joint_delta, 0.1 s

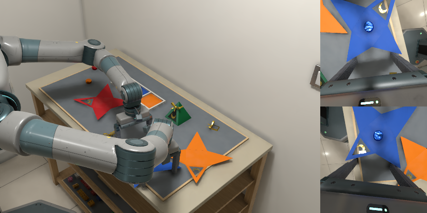R joints 99 50 -122 108 -91 61 -38, 563 -301 23, 0 5 -100, 100 8 0, 128. L joints 76 7 -90 93 -104 85 1, 546 -90 24, 0 -6 -100, -100 -8 0, 128. Torso joints 692. Base. Camera 148 -1164 1115, 34 71 -61, 91 -42 2

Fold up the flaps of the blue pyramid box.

R463561546462613448352500 L460577539572469400484500 B500500500
